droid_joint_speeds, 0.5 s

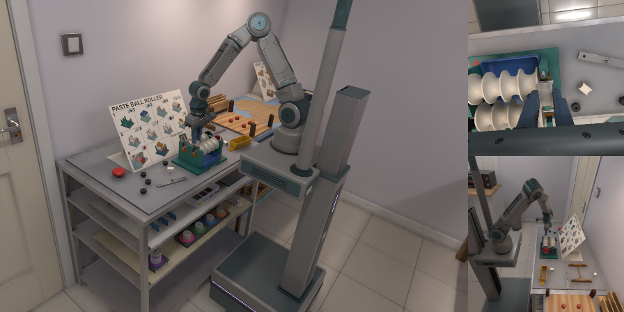R joints 6 35 48 124 -43 39 -106, 396 229 165, 0 0 -100, 2 100 0, 18. Torso joints 595. Base. Camera -427 1210 804, 47 -74 -48, -80 -58 12

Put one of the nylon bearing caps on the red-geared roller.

[-0.03, 0.03, -0.04, 0.01, -0.05, -0.04, 0.02, 1.00, 0.000, 0.000, 0.000, 0.000]
